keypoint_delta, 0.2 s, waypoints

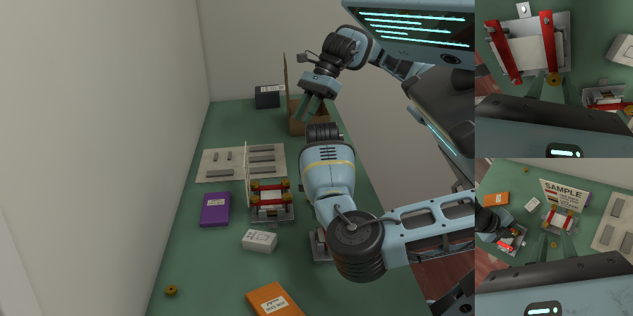R 128 438 1135, -55 76 -34, -53 0 85, 26. L 148 620 929, 1 100 1, -92 0 39, 35. Base. Camera 1506, -5 43 90, 99 11 0

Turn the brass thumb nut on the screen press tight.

R500500500 L500500499500500503499500499
